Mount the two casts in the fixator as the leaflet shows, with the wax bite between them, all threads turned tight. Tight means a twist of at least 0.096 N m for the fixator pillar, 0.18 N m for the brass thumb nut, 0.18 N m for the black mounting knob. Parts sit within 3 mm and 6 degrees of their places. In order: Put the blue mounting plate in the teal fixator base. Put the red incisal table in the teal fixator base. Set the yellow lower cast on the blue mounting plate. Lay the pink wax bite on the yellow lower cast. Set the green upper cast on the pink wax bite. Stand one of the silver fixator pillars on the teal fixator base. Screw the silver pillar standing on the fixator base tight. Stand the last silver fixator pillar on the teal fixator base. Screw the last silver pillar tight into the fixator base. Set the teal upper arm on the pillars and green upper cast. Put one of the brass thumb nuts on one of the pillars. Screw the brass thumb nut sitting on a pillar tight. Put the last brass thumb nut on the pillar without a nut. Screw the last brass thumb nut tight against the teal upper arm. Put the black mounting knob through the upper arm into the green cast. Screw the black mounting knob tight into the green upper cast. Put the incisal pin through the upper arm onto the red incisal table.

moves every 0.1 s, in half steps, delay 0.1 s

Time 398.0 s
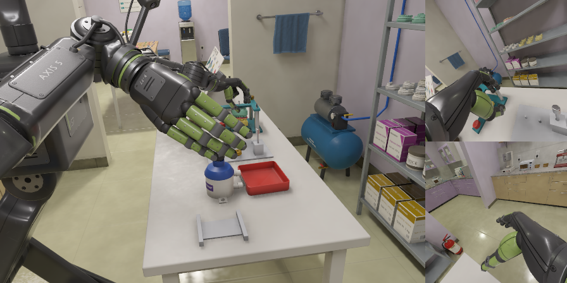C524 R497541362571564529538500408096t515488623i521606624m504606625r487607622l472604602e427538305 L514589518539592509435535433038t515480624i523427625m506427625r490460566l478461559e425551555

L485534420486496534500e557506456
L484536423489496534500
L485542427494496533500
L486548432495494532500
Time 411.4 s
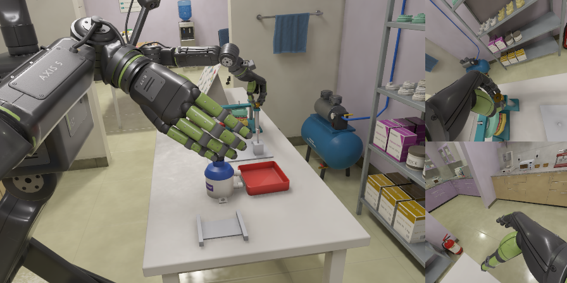C524 R497541362571564529538500408096t515488623i521606624m504606625r487607622l472604602e427538305 L530596544502600500416501446017t520472625i520438626m502442626r490458561l479459556e433546550

Lt494485495i502511497m503504497
Lt494484495i502511497m503505497
Lt495483495i502512497m504505497
Lt496482495i501512497m504506497
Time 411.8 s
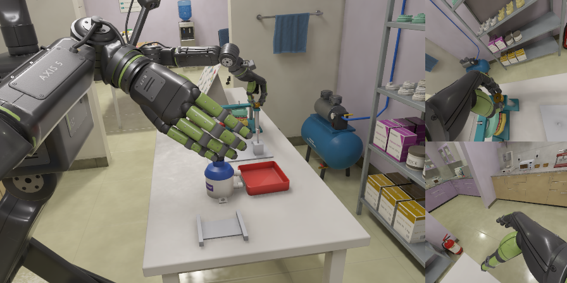C524 R497541361571564529538500408096t515488623i521606624m504606625r487607622l472604602e427538305 L530596544502600500416501446018t515472624i524440626m506439626r490458561l479459556e433546550

Lt497482495i500512497m502506497
Lm500507497
Lt498500500i502500500m501499499
Lt499503500i504497500m501497499
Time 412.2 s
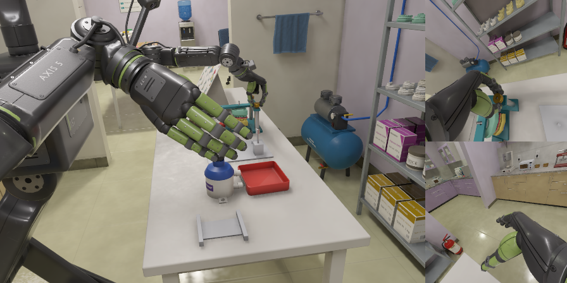C524 R497541361571564529538500408096t515488623i521606624m504606625r487607622l472604602e427538305 L530596544502600500416501446016t509472624i528445625m512437626r490458561l479459556e434546550

Lt499504500i504496500m500496499
Lt502503500i501495500m497498500
Lt507502500i496494500m492501500
Lt512501500i491493500m489504500
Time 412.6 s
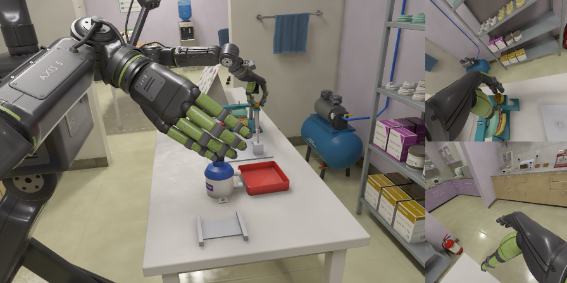C524 R497541362571564529538500408096t515488623i521606624m504606625r487607622l472604602e427538305 L530596545502600500416501446025t510476624i531440625m510433625r490458561l479459556e433546550

Lt512499500i490494500m491506500
Lt507496500i493499500m496506500
Lt501489498i496506499m501508499
Lt497484497i498511498m504510498
